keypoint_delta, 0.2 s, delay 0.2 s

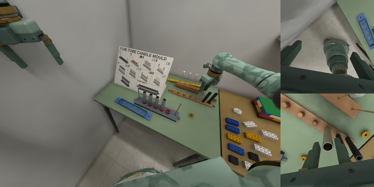R 434 461 453, 1 100 -2, 95 -1 31, 33. L -362 177 313, -1 100 0, 98 1 21, 110. Base. Camera 1379, 0 74 67, 100 0 0

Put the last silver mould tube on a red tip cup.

R500510500500500501500500500 L500500500 B500500500
